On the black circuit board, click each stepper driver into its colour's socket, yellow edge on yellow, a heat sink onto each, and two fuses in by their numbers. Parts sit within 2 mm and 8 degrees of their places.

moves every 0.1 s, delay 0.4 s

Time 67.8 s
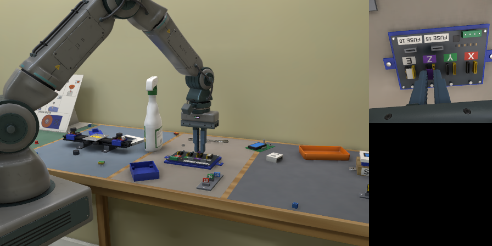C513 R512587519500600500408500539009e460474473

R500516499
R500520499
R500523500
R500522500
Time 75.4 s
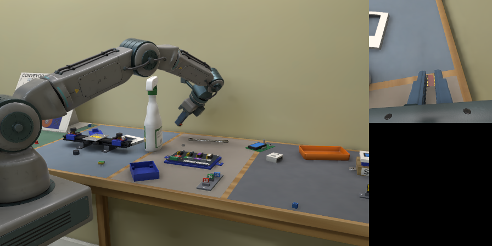C513 R494579584448577536544488589012e468510500

R505497476502483492500
R504497476501483492500
R503498475501483492500
R503497475502483492500
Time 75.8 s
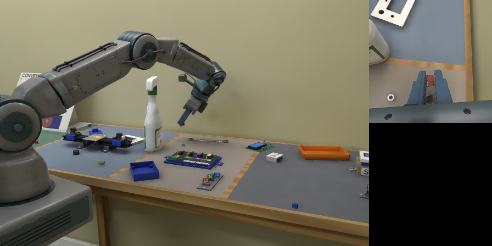C513 R496576575450583527519480596012e467504497

R503498475502483492500
R502499475501483492500
R501499475501483492500
R501500475501483492500
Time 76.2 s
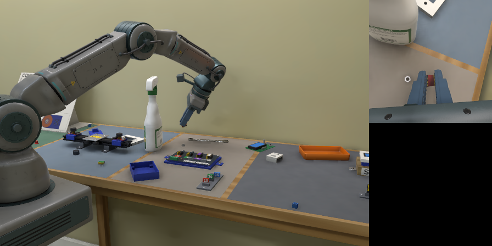C513 R498575564455588517492477597012e466498494

R500500474501482492500
R499501474501483492500
R499501475501483492500
R499501476501483492500
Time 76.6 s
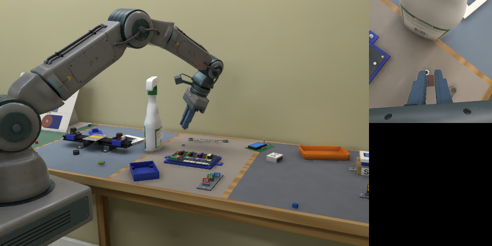C513 R499575553462592508465478591012e463490490

R498502476501483491500
R497503476501483491500
R497503477501484491500
R497504478501484491500
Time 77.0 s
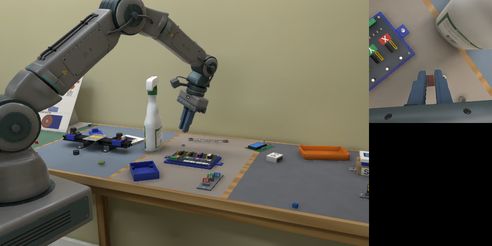C513 R498576543472596502441481579012e460481485

R496505478502484491500
R496506479502484491500
R495508479502486491500
R495511481502488493500
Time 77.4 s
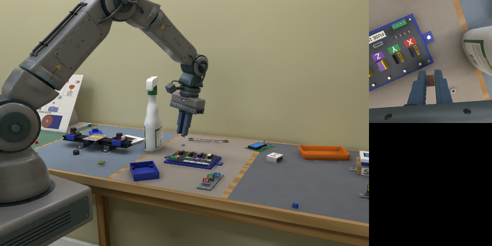C513 R497577533485599499422489561012e454473479

R496512485501492495500
R498512491500496498500
R499508496500499499500
hold
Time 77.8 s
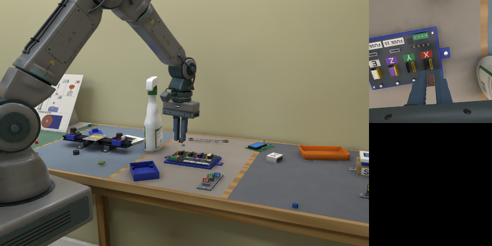C513 R495581524498600500410498543012e450467474

hold
hold
R500503500
R499505500
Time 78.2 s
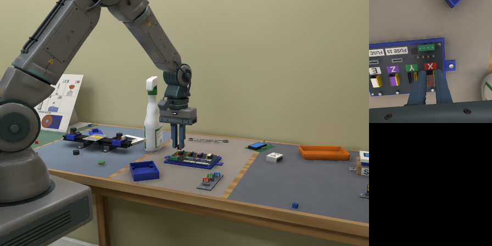C513 R495584521500600500408500540012e449467474

R499506500
R500505500
hold
R500502500500500500510
R500501500500500500507
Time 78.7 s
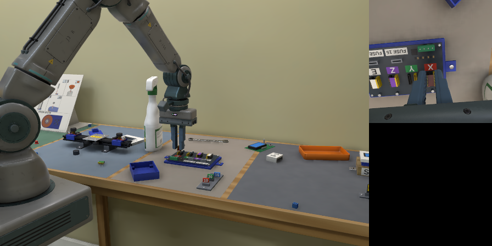C513 R495586522500600500408500540012e450468474

R500500500
R501497502
R501494503
R502494505
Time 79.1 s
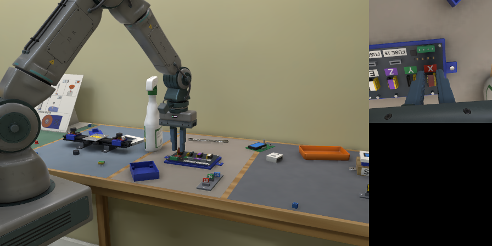C513 R495587521500600500408500540022e450468475

R502496505
R502498503
Re503501498
R500500500
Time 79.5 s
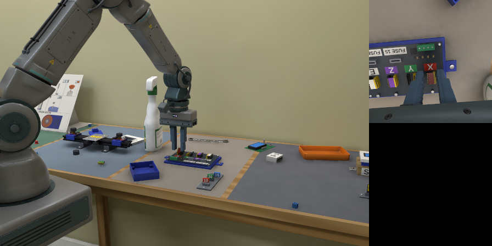C513 R495585522500600500408500540019e450468475

hold
R500500500500500500490
hold
hold
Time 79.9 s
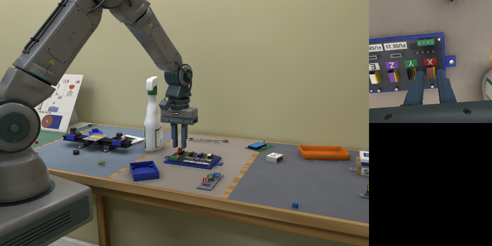C513 R496585524500600500408500540019e451468474

hold
hold
R500501501
R501503503
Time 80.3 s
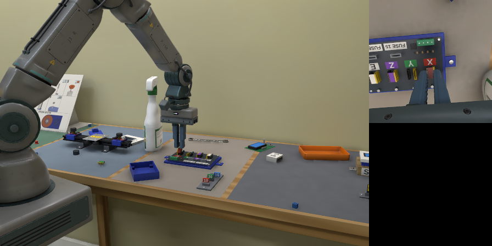C513 R496585523500600500408500540009e451468474

R502503504
R502503504
R501503503
R501503502
R500503500
hold
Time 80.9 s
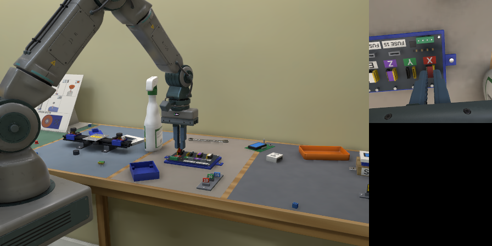C513 R496586525500600500408500540009e452469476

R499505499
R500508499
R500511499
R500514499
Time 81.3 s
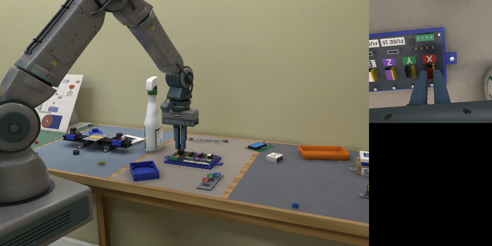C513 R496586525500600500408500540009e452470476

R500517499
R499519499
R499519499
hold
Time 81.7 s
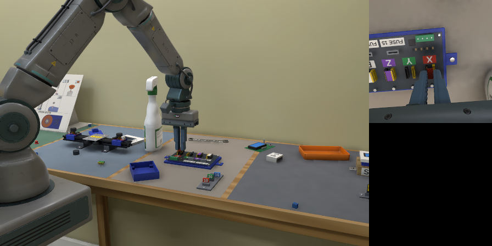C513 R496587525501600501408500540009e453470477

hold
R500510499
R500504499
R500498499
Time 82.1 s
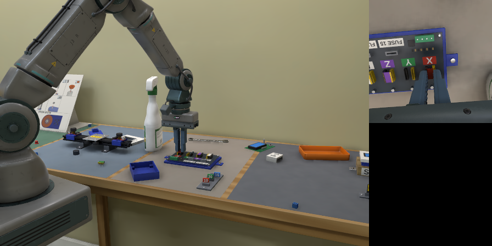C513 R496588525501600501408500540009e453471477

R499492499
R499486499
R498484498
R494482491498496501500
R489481484496492501518
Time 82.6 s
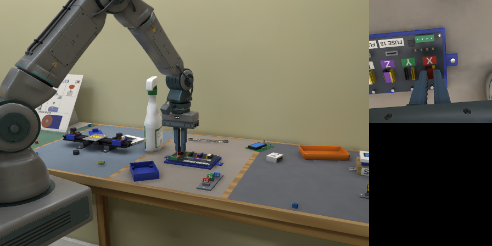C513 R497588525500600500408500540009e452470476

R487483481495488502500
R486488482494485502500
R487492483493483502500
R486494484492482501500
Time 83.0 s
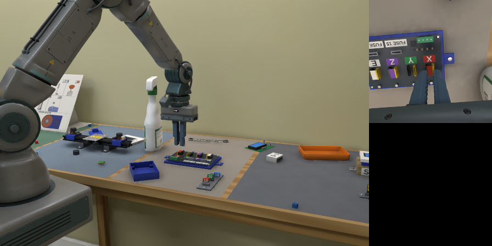C513 R495581522499600498407500537009e448466472

R485495485492483501500
R484496486492483501500
R484496487492483500500
R483497488492483499500
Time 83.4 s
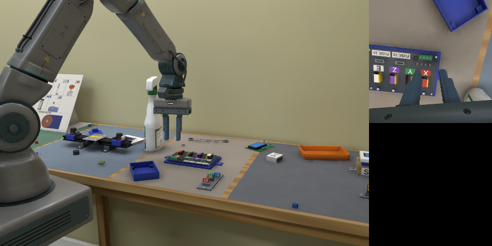C513 R489575515498599489401500515027e444462469

R482497489492483499500
R482498489492483499500
R481498491493483498500
R480499493493483497500
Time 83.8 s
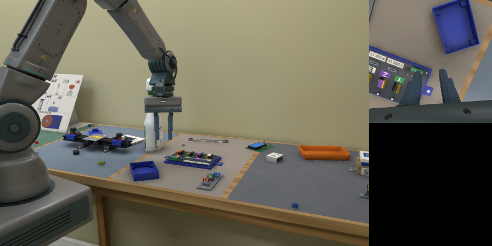C513 R482574509502597478401500489027e439459469

R479500494493483497500
R479500495493483497500
R479501497493483496500
R478501499494483496500
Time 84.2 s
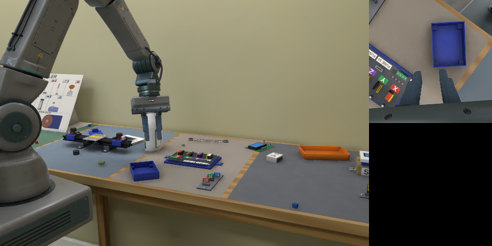C513 R474573505512594469406500465027e433457468

R478502500494483496500
R478502501494483495500
R478503503495483495500
R478504504495483495500
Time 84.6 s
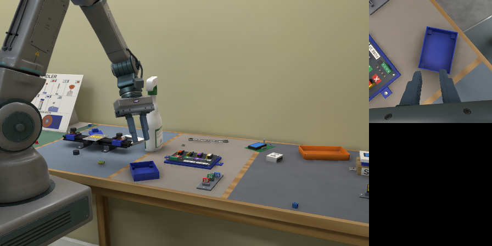C513 R465573503526590464418500442027e427455469

R479504504495483494500
R479505505496483494500
R479506506497483494500
R479507507497483493500
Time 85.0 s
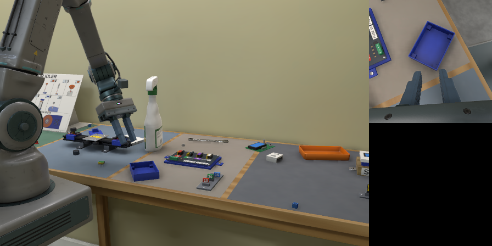C513 R456574504541585466436500424027e421455471

R479508508497483493500
R480509509497484493500
R482512508498485494500
R483515508499488495500
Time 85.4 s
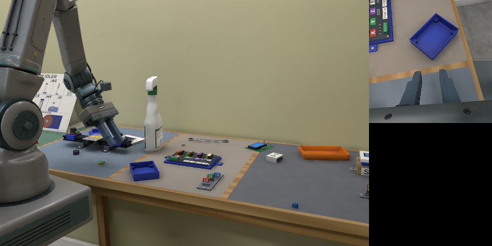C513 R447576506556578473457500410027e417456476

R488515506499492497500
R493514504499496498500e501511519
R497509501
hold
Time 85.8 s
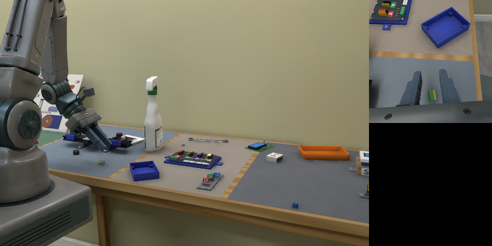C513 R439581510569571485479500402027e412460485

hold
hold
R502504500
R503508499
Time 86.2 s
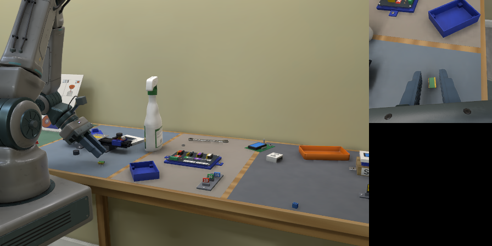C513 R436586511571569488484500401027e412463491

R502511500
R500510500
R499507500
R500504500
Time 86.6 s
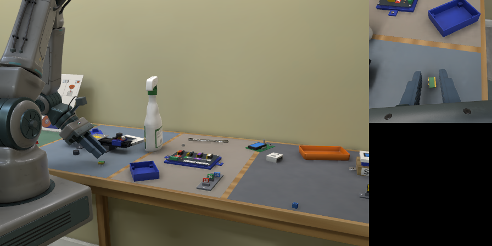C513 R436587511571569488484500401027e413464492

hold
R500500500
R500500500500499500473
hold
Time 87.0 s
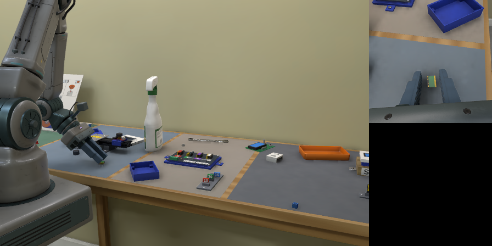C513 R436590511571569488484500401027e413467495

hold
hold
hold
hold
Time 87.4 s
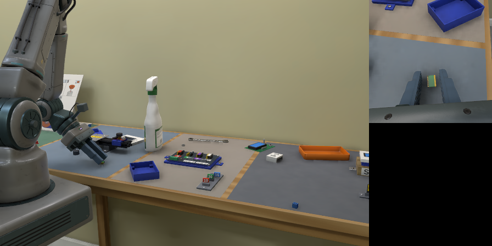C513 R436590511571569489485500401013e413467495

R500493500
R501485499500501501500
R507478497501504502500
R514476495501508503500
R519479494501512505500
R520484494502515506500
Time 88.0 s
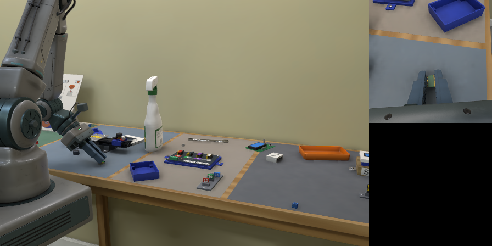C513 R436589511571569489485500401012e413464492

R521488494502517507500
R521490494503517507500
R522492495503517506500
R522494495504517506500
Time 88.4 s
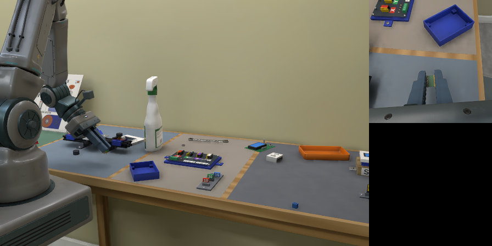C513 R442579509565574481472500404012e416458480

R522495496504517506500
R523495496505517506500
R523495497505517506500
R523496498505517505500
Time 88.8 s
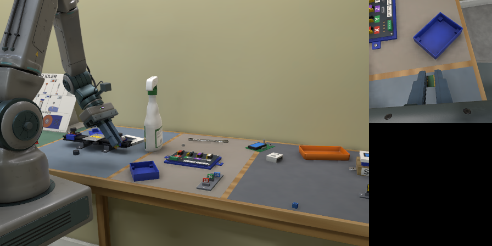C513 R451576507551581469448500414012e421456474

R523497499505517505500
R522498500506517504500
R522499500506517504500
R522499501507517504500
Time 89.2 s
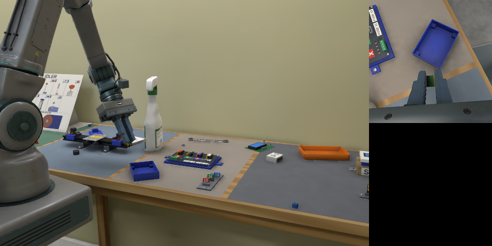C513 R461573505535587465428500430012e426456471

R522500503507517503500
R522500503507517503500
R522501504507517503500
R522501505507517502500
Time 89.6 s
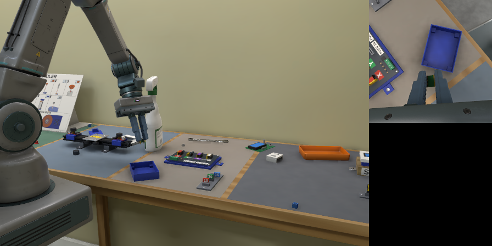C513 R470573505520592465413500450012e432457470

R521502506507517501500
R520503506508518501500
R520504507508517501500
R520504508508517500500
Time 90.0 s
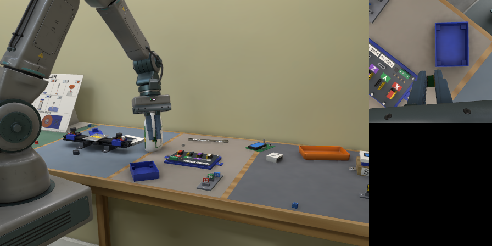C513 R480573507507596472403500474012e438459469

R519505509507517499500
R519506510508517499500
R519507510508517499500
R518509510507517498500
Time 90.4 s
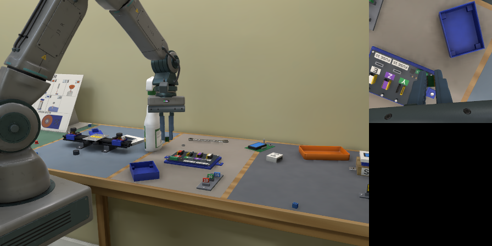C513 R489574510500598482400500499012e444462469

R517511511506515498500
R515514511505512498500
R511515507504508499500
R506515504502504499500
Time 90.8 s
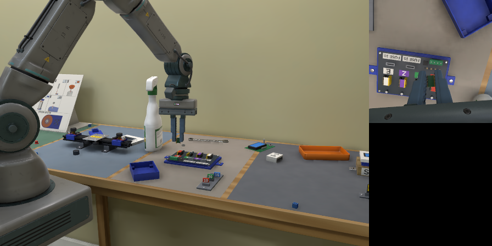C513 R497577514498600493403500525012e449465470

R502509502
hold
R500499500500500500500
hold
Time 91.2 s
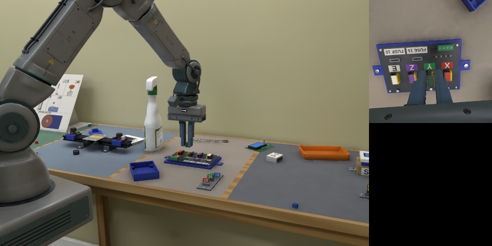C513 R502583518499600500408500539012e453469472

R500501500
R499503500
R500505500
R500506500
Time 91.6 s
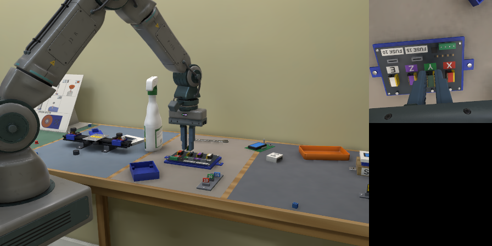C513 R503584518500600500408500540012e453469473

R500505500
R500503500
R500502500500500500510
R500501500500500500507
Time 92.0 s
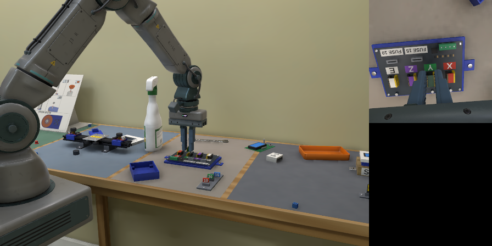C513 R503586518500600500408500540012e454470473

hold
hold
R500499500
R501496501
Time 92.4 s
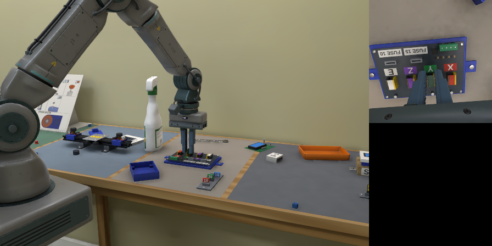C513 R503587518500600500408500540023e455470473

R501493503
R502493505
R502495505
R502498503
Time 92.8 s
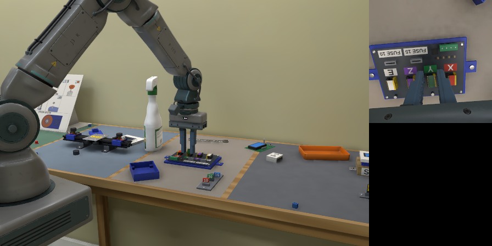C513 R503587518500600500408500540019e454470473

hold
hold
hold
R500500500
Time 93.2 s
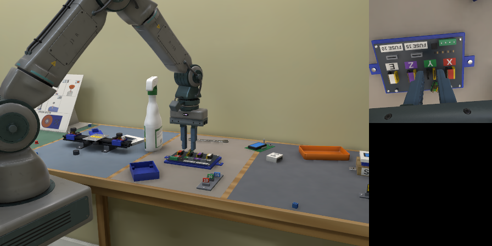C513 R503584520500600500408500540019e454470474

R500500502501500500497
R502498508501501500500
R503496512502503499500
R502497510506507497500
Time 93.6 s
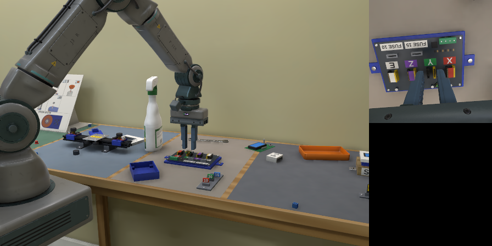C513 R504585520500600500408500540019e454470474

R501499505509510495500
R501500503510513494500
R501500505511514493500
R501500505511514492500
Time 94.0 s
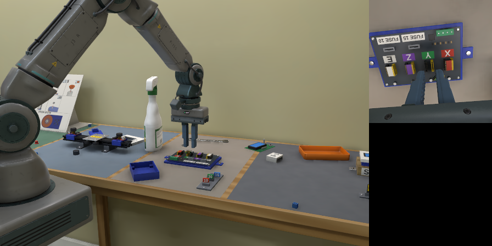C513 R504584524502600504410500544016e454470474

R501499504511514491500
R501500504510514491500
R500500504510514490500
R500501505509514490500
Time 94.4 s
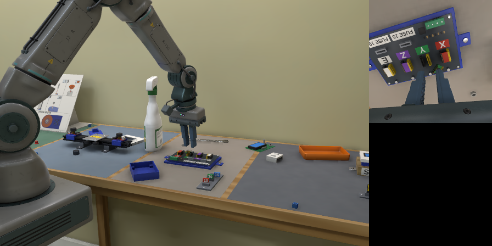C513 R505584526514597518421500561016e450466472

R500502505509514490500
R501502505508514489500
R501501504507514489500
R500501504506512490500
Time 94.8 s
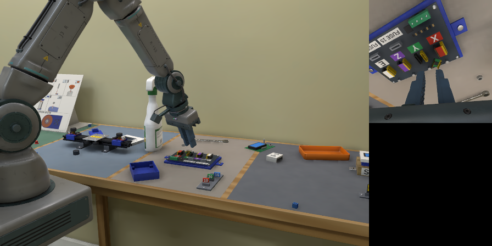C513 R505584527532591527435500576016e443464475

R501502502504510491500
R501502501503508493500
R501501502502505496500
R501501501
